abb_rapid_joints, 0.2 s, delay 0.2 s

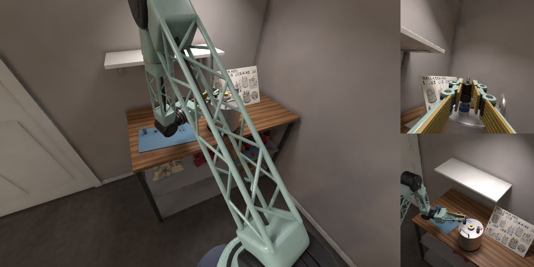R joints -9 46 125 -103 98 -9, 755 -219 271, 33 -93 18, -94 -34 0, 23. Torso joints 20. Camera 57 176 658, 69 -31 -66, -41 -91 0
MoveAbsJ [-8.7,45.9,124.6,-102.7,98.3,-9.2], vmax, fine, tool0;
g_MoveTo 23.2;
Set_torso [20.1];

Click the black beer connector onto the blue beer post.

MoveAbsJ [-8.8,47.0,124.5,-102.4,98.2,-8.4], vmax, fine, tool0;
g_MoveTo 15.2;
